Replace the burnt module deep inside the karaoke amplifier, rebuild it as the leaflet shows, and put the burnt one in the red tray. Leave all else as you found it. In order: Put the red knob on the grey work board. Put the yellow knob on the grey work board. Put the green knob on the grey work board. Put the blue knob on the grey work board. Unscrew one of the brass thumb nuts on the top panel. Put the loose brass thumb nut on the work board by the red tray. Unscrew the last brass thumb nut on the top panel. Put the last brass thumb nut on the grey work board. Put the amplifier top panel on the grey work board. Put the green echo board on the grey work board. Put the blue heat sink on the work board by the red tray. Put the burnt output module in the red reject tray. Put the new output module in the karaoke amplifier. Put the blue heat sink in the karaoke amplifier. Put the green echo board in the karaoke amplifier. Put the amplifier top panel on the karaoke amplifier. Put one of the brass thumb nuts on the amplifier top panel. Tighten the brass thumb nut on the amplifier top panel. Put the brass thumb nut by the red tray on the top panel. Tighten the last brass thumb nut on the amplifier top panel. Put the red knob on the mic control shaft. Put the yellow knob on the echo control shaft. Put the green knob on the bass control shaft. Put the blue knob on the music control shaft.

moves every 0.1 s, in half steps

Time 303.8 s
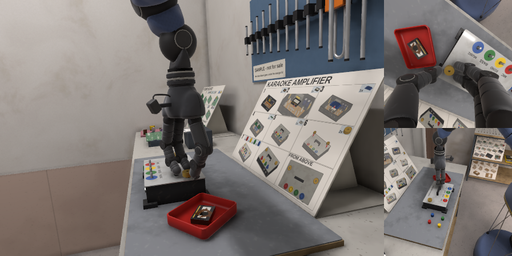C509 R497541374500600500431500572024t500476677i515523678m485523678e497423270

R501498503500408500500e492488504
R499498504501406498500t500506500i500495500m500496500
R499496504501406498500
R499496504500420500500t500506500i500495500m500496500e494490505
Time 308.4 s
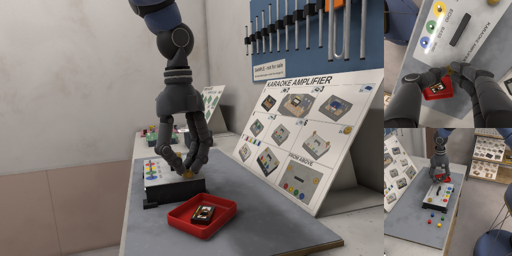C509 R495540375500600500580500560006t500487675i515514677m485517677e499427270

Rt500489501i500509501m500506500
Rt500490501i500508501m500506501
Rt500495501
R498498499500496500500
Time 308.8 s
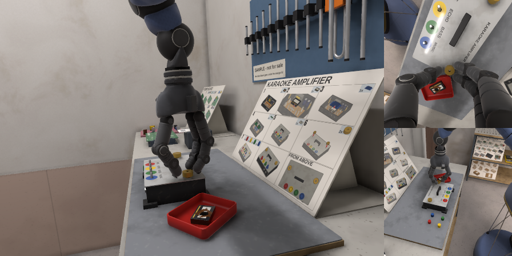C509 R495540375500600500580500560024t500476677i515522678m485523678e500427270

R498500499500484500500
R500502500500466500500
R501502498500438500500e497496497
R501500498501416498500
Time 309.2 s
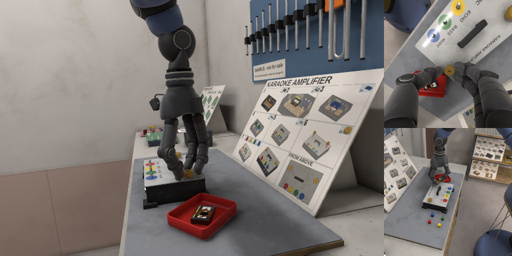C509 R496541374499600500553500585025t500476677i515523678m485523678e499427270

R500496500501408498500e494492498
R500496500500408500500
R500498500500408500500e494490500
R500498500500406500500
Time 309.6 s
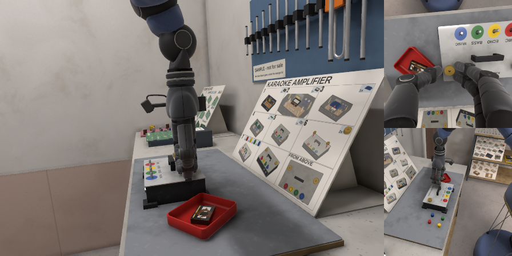C509 R497541374499600500485500599025t500476677i515523678m485523678e498424270

R499496502500406500500e495490503
R501498503501408498500
R501498503501408498500e492488504
R499498502500406500500
